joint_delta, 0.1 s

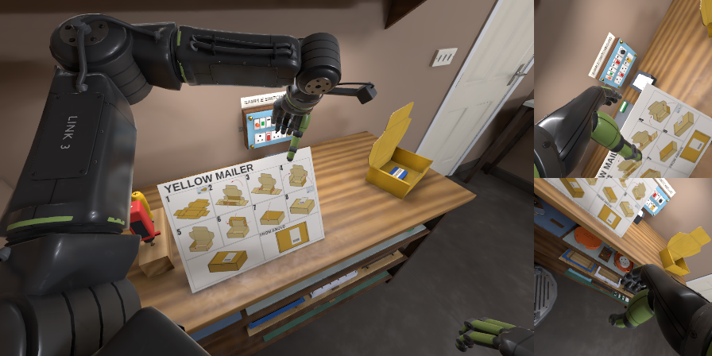R joints 51 89 -62 138 82 -45 -1, 330 -238 131, 1 1 -100, 64 77 2, 63, tips 15 8 125, 21 86 125, 4 86 125, -13 86 121, -27 88 109. L joints 128 37 -113 101 81 -94 83, 511 231 325, -10 17 -98, -87 -50 0, 96, tips 15 14 122, 21 -108 123, 4 -108 125, -13 -109 121, -28 -106 101. Torso joints 453. Base. Head 31 40. Camera 96 41 592, 65 40 -64, 52 -85 0

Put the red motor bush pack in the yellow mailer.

R500501500498503501496501t500500500i500500500m500500500r500500500 L528581466521483491478500t500500500i500500500m500500500r500500500l500500500 B500500500
